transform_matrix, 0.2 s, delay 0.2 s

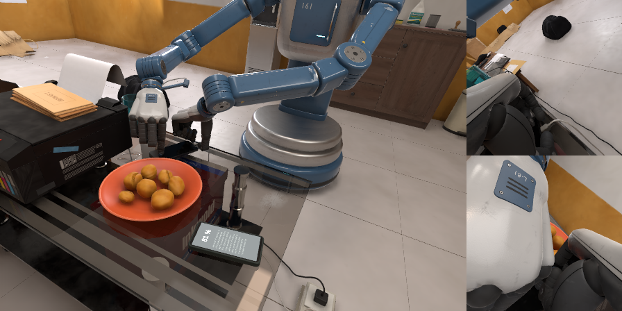R 868 -263 26, 16 12 -98, 78 59 20, 0, tips 29 63 114, 25 67 177, 9 62 106, -14 57 94, -31 55 85. L 736 -211 0, -2 -4 -100, 38 92 -4, 12, tips 25 -43 154, 25 -90 156, 9 -62 105, -14 -57 94, -30 -55 84. Camera 1420 233 474, -78 -33 -53, -44 89 9
right matrix: -0.605 0.780 0.160 0.868 0.797 0.592 0.121 -0.263 0.000 0.200 -0.980 0.026; gripper: 0.000; thumb: 0.029 0.063 0.114; index: 0.025 0.067 0.177; middle: 0.009 0.062 0.106; ring: -0.014 0.057 0.094; little: -0.031 0.055 0.085
left matrix: -0.926 0.378 -0.019 0.736 0.378 0.925 -0.041 -0.211 0.002 -0.045 -0.999 0.000; gripper: 0.012; thumb: 0.025 -0.043 0.154; index: 0.025 -0.090 0.156; middle: 0.009 -0.062 0.105; ring: -0.014 -0.057 0.094; little: -0.030 -0.055 0.084

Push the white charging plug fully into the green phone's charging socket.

right matrix: -0.605 0.782 0.152 0.867 0.797 0.594 0.112 -0.264 -0.002 0.189 -0.982 0.016; index: 0.024 0.073 0.179
left matrix: -0.926 0.378 -0.019 0.737 0.378 0.925 -0.040 -0.212 0.003 -0.045 -0.999 -0.001; gripper: 0.004; thumb: 0.025 -0.048 0.154; index: 0.025 -0.083 0.157; ring: -0.014 -0.058 0.094; little: -0.030 -0.056 0.085
